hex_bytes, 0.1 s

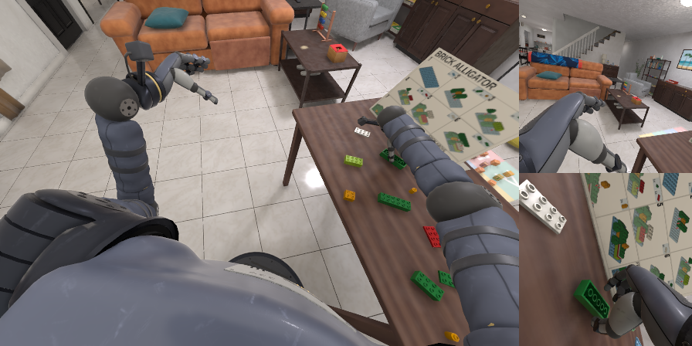R 540 537 426, 29 87 -40, 80 0 59, 33, tips 15 14 124, 15 80 125, 6 44 75, -10 40 67, -21 39 60. L -131 250 444, 72 56 41, 25 33 -91, 96, tips 15 12 123, 21 -106 124, 4 -106 125, -13 -107 122, -28 -104 102. Base. Camera 573, 0 84 54, 100 0 0

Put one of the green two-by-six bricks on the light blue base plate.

81B803830800800800A8A800800800800800800800800800800800800800800800800800800800800800000800800800800800800800800800800800800800800800800800800
